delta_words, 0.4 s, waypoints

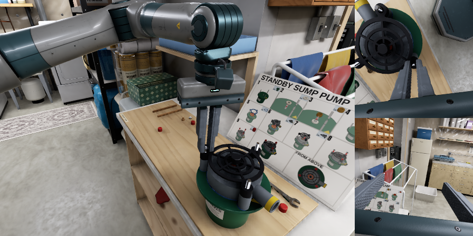R 236 -45 37, 74 7 66, 66 3 -75, 128. L 65 284 356, 0 100 0, -98 0 -19, 12. Base. Camera 491, -1 50 87, 100 1 0

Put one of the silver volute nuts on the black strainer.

R right 0 L right 0 cw 60 close 12 B500500500
